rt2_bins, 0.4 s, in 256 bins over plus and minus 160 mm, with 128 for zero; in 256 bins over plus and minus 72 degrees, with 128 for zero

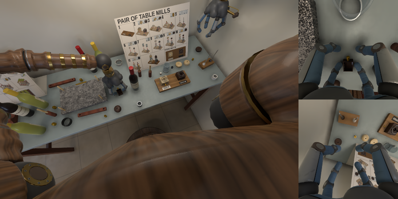R 651 -649 1097, 0 0 -100, 40 92 0, 70, tips 0 -45 179, 45 0 179, 0 45 178, -44 0 179. L 555 68 879, 0 0 -100, 80 -59 0, 70, tips 0 45 179, 45 0 179, 0 -45 179, -45 0 179. Base. Camera 92 -23 1623, 36 -13 -92, -34 -94 0

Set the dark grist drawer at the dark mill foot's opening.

0 128 128 128 128 128 128 164 128 128 128 128 128 128 128 128 128 128 128 128 128 128 128 128 128 128 179 128 121 128 121 128 128 128 135 128 134 128 128 128 128 128
